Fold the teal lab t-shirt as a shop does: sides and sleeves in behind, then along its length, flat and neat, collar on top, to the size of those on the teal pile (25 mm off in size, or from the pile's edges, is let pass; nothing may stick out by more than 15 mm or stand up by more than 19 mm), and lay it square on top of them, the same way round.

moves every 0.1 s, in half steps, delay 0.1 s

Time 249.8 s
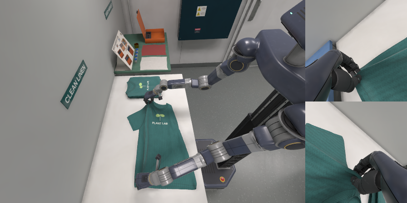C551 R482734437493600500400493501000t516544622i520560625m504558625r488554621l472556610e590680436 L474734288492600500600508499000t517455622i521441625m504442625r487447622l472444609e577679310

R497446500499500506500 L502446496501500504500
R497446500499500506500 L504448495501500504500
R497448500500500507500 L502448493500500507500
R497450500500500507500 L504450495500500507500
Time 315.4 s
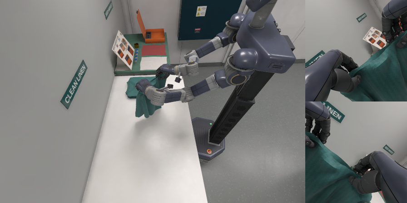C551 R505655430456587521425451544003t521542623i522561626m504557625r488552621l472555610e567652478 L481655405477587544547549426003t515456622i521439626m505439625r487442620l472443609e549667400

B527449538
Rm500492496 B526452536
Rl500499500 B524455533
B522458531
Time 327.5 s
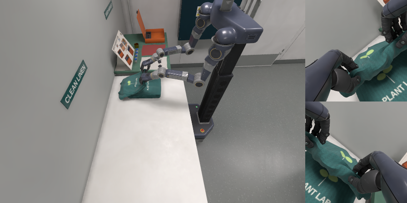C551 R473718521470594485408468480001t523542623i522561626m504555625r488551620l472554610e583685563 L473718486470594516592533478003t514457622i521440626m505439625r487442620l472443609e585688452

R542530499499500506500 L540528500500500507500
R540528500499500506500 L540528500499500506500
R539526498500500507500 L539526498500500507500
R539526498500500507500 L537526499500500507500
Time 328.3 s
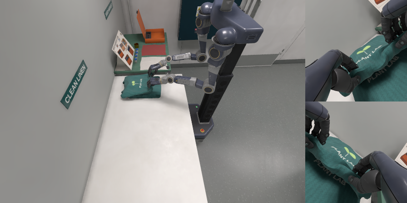C551 R488729520460590484412457481001t523542623i522561626m504555625r488551620l472554610e608689535 L488729485460590516588543478003t514457622i521440626m505439625r487442620l472443609e601690437

R533522500502500506500 L530520500501500504500
R531520501501500504500 L528518501501500504500
R527516499501500504500 L527516499499500506500
R526514501501500504500 L524514499501500504500
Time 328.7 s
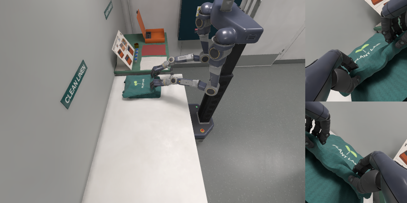C551 R494733520456589485413454480001t523542623i522561626m504555625r488551620l472554610e613687527 L494734485457589516586546478003t514457622i521440626m505439625r487442620l472443609e605689431

R523514500500500503500 L523514500501498504500
R518512501500500503500 L520512500
R513508500 L513506500501500502500
hold
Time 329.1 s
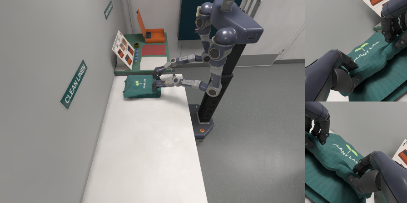C551 R498736520454587485415452481001t523542623i522561626m504555625r488551620l472554610e617685525 L498736485454587516585548479003t514457622i521440626m505439625r487442620l472443609e607689428

hold
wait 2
R501498502
R500500503 L500500500
L498500501
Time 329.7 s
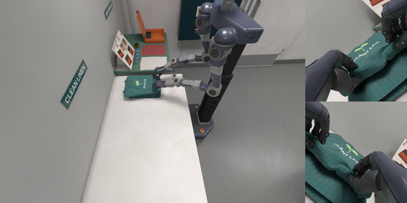C551 R498737520454587485415452480001t523542623i522561626m504555625r488551620l472554610e617685525 L498737485454587516585549479003t514457622i521440626m505439625r487442620l472443609e607688428

hold
hold
hold
R507502500500500503500 L507502500500500503500
R512506499499500506500 L514506499499500506500
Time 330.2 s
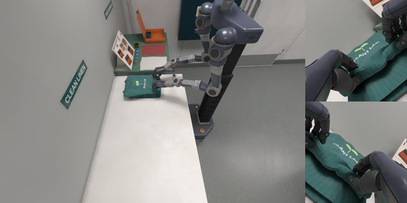C551 R498737521454587485415452480001t523542623i522561626m504555625r488551620l472554610e617685525 L498737486454587516585548479002t514457622i521440626m505439625r487442620l472443609e607689428

R517508499500500507500 L519508498499500506500
R520506500500500507500 L520506500499500506500
R520506500501500504500 L520506500499500506500
R517506499501500504500i498479492 L517506499501500504500
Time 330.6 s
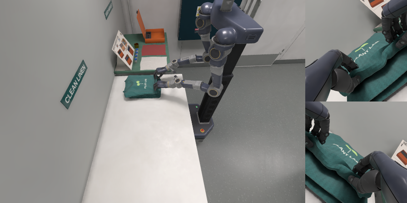C551 R501738520450585485417448481001t523542623i522561626m504555625r488551620l472554610e620684524 L501738485451586516583552478003t514457622i521440626m505439625r487442620l472443609e609688426

R514504499 L513504500501500504500
R512502499500500503500 L511502502
L508500501
R504500502t497526487
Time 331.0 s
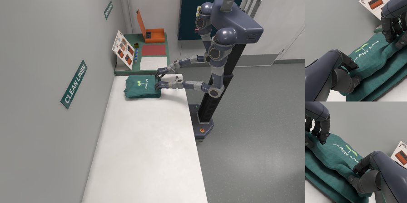C551 R504739520448584485419445480001t523543623i521561627m504555625r488551620l472554610e621683522 L504739485448584516581554479003t514457622i520439626m505439625r487441620l472443609e610687425

hold
Rl500499500
Lt505477489
Rt495518492i499483494m500496498r500502500l500502500 Lt504484493i500514495m499508497r501501500l500499500
Rt493503498i499492497m500501499r499506501l500505500 Lt502499499i500506498m499504499r500499501l500496500
Rt492492501i500498498m500504500r499509501l500509500 Lt501509502i500501500m499501500r500498501l500494500
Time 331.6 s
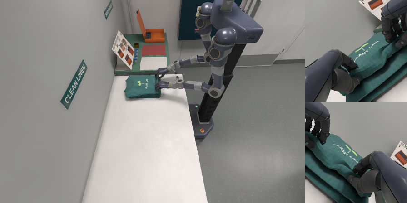C551 R504739520447584485419445480001t523543623i521561627m504556625r488551620l472553610e621683522 L504739485448584516581554479003t514457622i521440626m505439625r487441620l472443609e610687424

Rt492491501i500499498m500504500r500508501 Lt501510502i500500499
Rt493492501m500504500 L502498499t501508502
Rt495491501i500503500m500505501r500505500l500505500 Lt501508501i500496500m501497500r500496500l500496500
R502498499t497493500m500503500 Lt500504501
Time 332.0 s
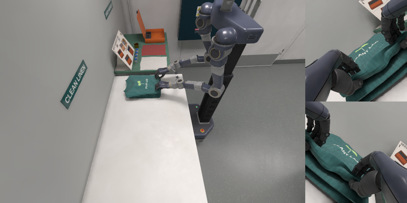C551 R504739520448584485419445480012t515534624i521560625m504560625r488560621l472562610e621683522 L504739485448584516581554479012t515467624i521440625m504440625r487440621l472438609e610687424

R502496499t500495500i500504500m500504500r500505500l500505500 L503496500t500503500i500496501m500496500r500496500l500496500
R502494499t502498500i500504500m500503500r500504500l500504500 L503494500t500502500i500496500m500496500r500496500l500496500
R503494500t502498500i500504500m500504500r500504500l500505500
Rt501497500i500505500m500504500r500504500l500505500 L503496500t500504500i500495500m500495500r500495500l500495500
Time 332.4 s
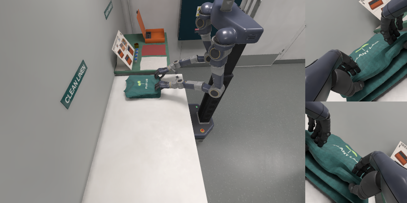C551 R504739520448584485419445480023t514527624i521565625m504565625r488566621l472567610e622683522 L504739485448584516581554479021t515472625i521435626m504436625r487435621l472433610e610687424

R503496500m500504500r500504500 L503496500t500503500i500497500m500497500r500497500l500497500
R503496500t500496500i500505500m500505500r500505500l501505500 L503494500t500506500i500495500m500494500r500494500l500494500
R503496500 Lt500503500i500498500m500498500r500498500l500498500e497498492
R504494499t500494500i500506500m500506500r500505500l500505500 L503496500t500506500i500494500m500494500r500494500l500494500
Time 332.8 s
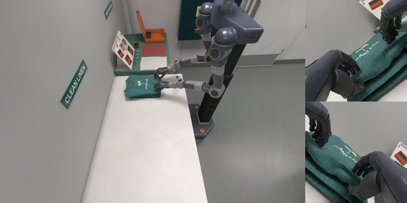C551 R504738520448584485419445480031t515524624i521570625m504570625r488571621l472573610e622683521 L504738485448584516581554479030t515475625i521431625m504431625r487430621l472428610e610687424

R504494499t500496500i500503500m500503500 L504496502t500503500i500498500m500498500r500498500l500498500
R506496501t501494500i500506500m500506500r500506500l500506500 L506494501t500507500i500493500m500493500r500493500l500493500
R506496501t501497500i500503500m500503500r500503500l500503500 L507494500t500502500i500498500m500498500r500498500l500498500
R510494500t500494500i500506500m500506500r500506500l500505499 L510494500t500507500i500493500m500493500r500493500l500493500
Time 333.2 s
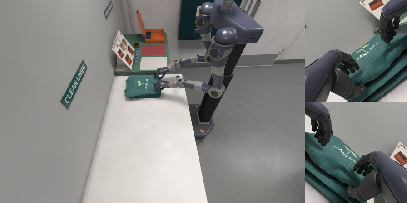C551 R505737520448584485419445480042t515519624i521575625m504575625r487576621l472578610e623682521 L505737485448584516581554479040t515481625i521426625m504426625r487425622l472423610e610687423

R513494500t500497500i500503500m500503500r500503500 L513494500t500502500i500498500m500498500r500498500l500498500
R516494501500500497500t500494500i500505500m500505500r500505500l500505500 L516494501t500507500i500494500m500494500r500494500l501494500
R517494499l500504500 L517496499500500497500i500496500m500496500
R513496500r500503500 L513496500
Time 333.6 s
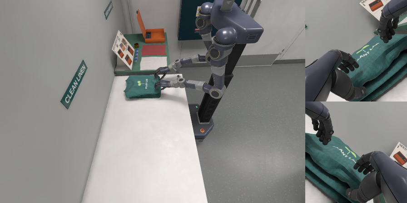C551 R507736520448584485418446480052t515514624i521580625m504581625r487581621l472583609e624681520 L507736485448584516581554479050t515486625i521421625m504420626r487420622l472418610e611686421

Re508504517
Re509506528
R503498500t500498500i500503500m500503500r500502500l501501500 L503500500t500502500i500498500m500498500r500497500l500498500
R513494500500500497500e510498507 L513496500500500497500
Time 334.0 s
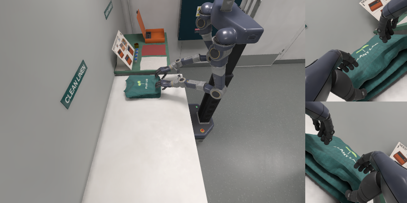C551 R508736520449584485418446480057t515510624i521583625m504583625r487584621l472586609e626681522 L508736485449585516582553479058t515490625i521417625m504417626r487417622l473415610e612686420

R520490500501500494500t500496500i500504500m500504500r500504500l501501500 L522490499499500496500t500504500i500496500m500496500r500496500l500496499
R523484500500500493500 L524484499500500493500
R523480500498500491500t500496500i500504500m500504500r500504500l499505499e519490498 L523480500500500493500t500504500i500496500m500496500r500496500l500496499
R520474500500500490500e518490504 L518474501500500493500i500497500l500498500
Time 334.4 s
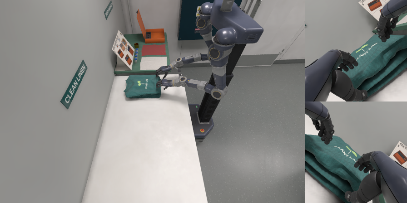C551 R512734520452586485416450480065t515507624i521587625m504587625r487587621l473587609e630680522 L512734485452586516584550479064t515493625i521414625m504414626r487413622l473411609e613685418

R516474501500500493500m500502500e516492501 L514472502501500492500l500499500
R508484501l500501500e507496500 L508484501
Re503500500 L503496498499500498500
L500498500
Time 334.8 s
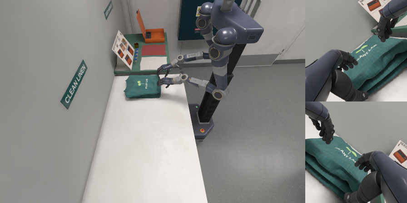C551 R515729520456589484413454481070t515505624i521589625m504589625r487590621l472592608e633678522 L515729485457589516586546479069t515495625i521411625m504411625r487410622l473409609e614684416

hold
hold
R501488502499500496500t500499500r500501500 L500488497500500497500t500501500m500499500l500499500
R501476504500500493500i500501500m500501500l500501500e495500494 L501476494501500492500i500499500r500499500
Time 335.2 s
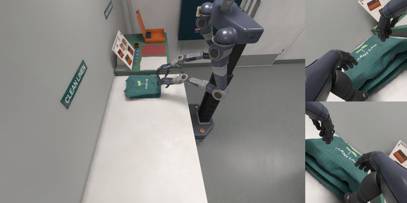C551 R515729520456589484413454481070t515505624i521589625m504589625r487590621l472592608e633679522 L515729485457589516586546479070t515495625i521411625m504411625r487410622l473409609e614684416

R500468507500500490500e494502499 L501468494502500489500
R500464510499500488500t500499500r500501500e491506504 L500464493502498489500t500501500i500499500m500499500l500498499
R498458514499500486500t500499500m500501500e486508508 L500460490500498487500i500499500m500499500
R499456516498500484500t500498500i500501500m500501500r500501500l500502499e481512512 L499456486501500484500t500501500i500499500m500498500r500499500
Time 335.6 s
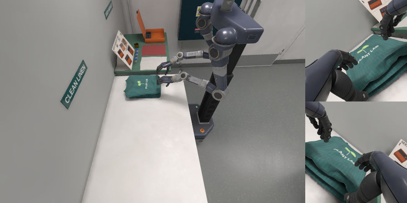C551 R515723522463591484410460481071t515504624i521590625m504590625r487590621l472592608e632679522 L515723484464592517590539480071t515496625i521410625m504410625r487409622l473409609e613684415

R499454518497502482500r500501500e476516511 L499454486502500483500l499497499
R499454518497502482500i500501500m500501500r500501500 L498452484502500483500t500501500i500499500r500499500l499496499
R499454521497500482500 L498452481502498483500
R498454524498500481500t500499500i500501500m500501500r500501500l499504499 L497454480501498482500t500502500i500499500m500499500r500499500
